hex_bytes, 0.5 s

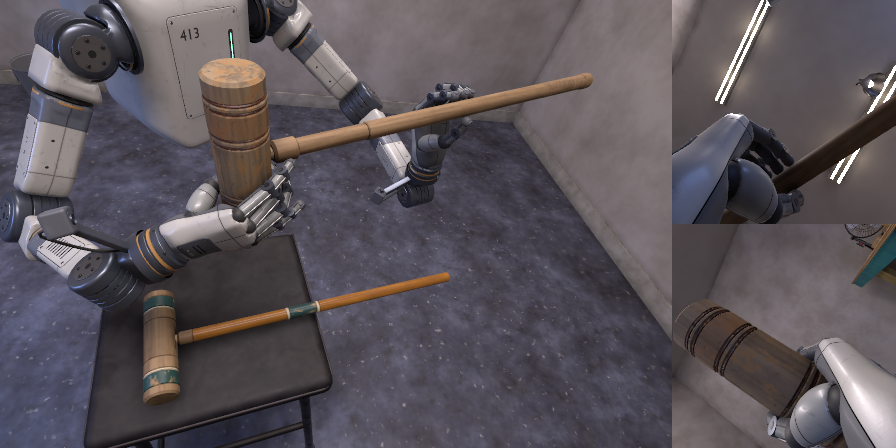R -65 279 347, 39 -32 87, 86 -22 -46, 34, tips 15 27 123, 20 94 127, 4 59 124, -12 74 122, -28 103 103. L 218 250 490, 27 -78 -57, 41 63 -66, 25, tips 15 -24 125, 21 -65 125, 4 -63 125, -13 -62 122, -28 -66 110. Camera 1245, 9 73 68, 99 -12 0

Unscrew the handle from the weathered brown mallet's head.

800800800800800800CD48008008008008008008008008008008008008008008008008008007D3806803EAE8167217C97FE8927E28088097EF7FE7F27F880A82E7F3
